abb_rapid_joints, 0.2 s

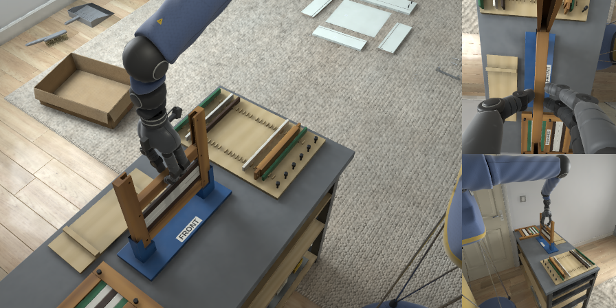R joints 95 3 -120 81 -60 10 -4, 791 156 250, -2 0 -100, -99 13 2, 14, tips 0 -18 176, 15 18 178, -15 18 178. Torso joints 920. Base. Camera 262 712 1189, 33 -55 -76, -87 -49 -2
MoveAbsJ [94.8,3.3,-119.7,80.8,-60.0,10.5,-3.6], vmax, fine, tool0;
g_MoveTo 13.9;
Set_thumb [0.0,-18.3,176.1];
Set_index [15.2,18.0,178.1];
Set_middle [-15.2,18.1,177.7];
Set_torso [920.1];
Set_base [0.0,0.0,0.0];

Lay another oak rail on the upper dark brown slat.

MoveAbsJ [93.5,2.9,-120.4,80.1,-59.0,9.4,-3.9], vmax, fine, tool0;
g_MoveTo 0.0;
Set_thumb [0.0,4.2,165.7];
Set_index [15.2,-1.0,170.4];
Set_middle [-15.2,0.2,170.7];
Set_base [0.0,-0.1,0.0];
